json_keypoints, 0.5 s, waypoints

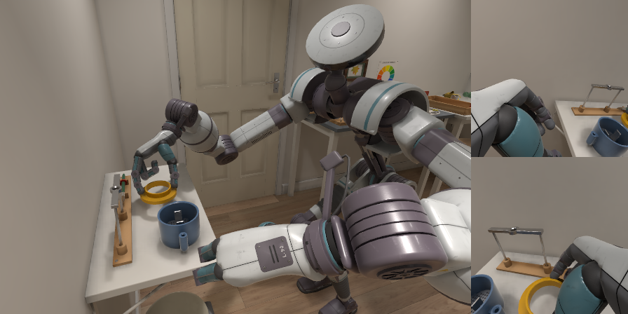R 830 71 949, 0 61 -79, 100 -1 -1, 48, tips 21 12 154, 22 105 155, 9 56 78. L 756 464 1015, 1 -70 -71, -100 -1 0, 36, tips 21 -30 154, 30 -86 155, 6 -86 155. Base. Camera 878 785 1352, -34 -84 -42, -93 38 1
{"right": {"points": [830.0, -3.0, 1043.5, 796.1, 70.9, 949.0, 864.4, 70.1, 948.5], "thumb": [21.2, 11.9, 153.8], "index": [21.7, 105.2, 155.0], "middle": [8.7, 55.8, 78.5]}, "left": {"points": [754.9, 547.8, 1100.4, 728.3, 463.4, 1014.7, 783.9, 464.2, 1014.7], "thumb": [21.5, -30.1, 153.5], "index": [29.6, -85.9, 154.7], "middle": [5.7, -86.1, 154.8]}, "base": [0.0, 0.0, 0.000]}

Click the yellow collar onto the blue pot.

{"right": {"points": [815.1, 70.8, 1095.3, 789.1, 145.3, 1001.1, 841.9, 144.8, 1000.9], "thumb": [23.3, 46.4, 148.5], "index": [25.2, 71.2, 149.8], "middle": [8.7, 55.8, 78.4]}, "left": {"points": [755.0, 549.3, 1098.9, 728.2, 464.1, 1014.1, 783.8, 464.7, 1014.2], "thumb": [21.1, -29.7, 152.4], "index": [29.6, -86.2, 154.7], "middle": [6.0, -85.1, 154.0]}, "base": [-0.5, 0.2, 0.000]}
